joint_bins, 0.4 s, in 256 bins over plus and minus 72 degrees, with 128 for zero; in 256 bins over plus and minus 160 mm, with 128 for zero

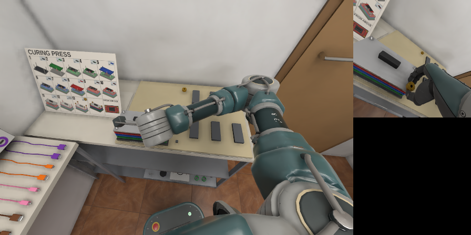R joints 74 34 -88 136 43 -115 118, 406 -53 109, 2 1 -100, 90 -43 2, 24, tips 14 28 124, 24 66 125, 6 67 124, -10 41 57, -22 41 52. Torso joints 609. Base. Head -17 53. Camera 124 -23 571, 57 -17 -80, -29 -96 0

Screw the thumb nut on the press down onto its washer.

134 131 122 130 128 137 123 70 128 127 128 128 128 128 128 128 128 128 128 128 128 128 128 128 128 128 128 128 128
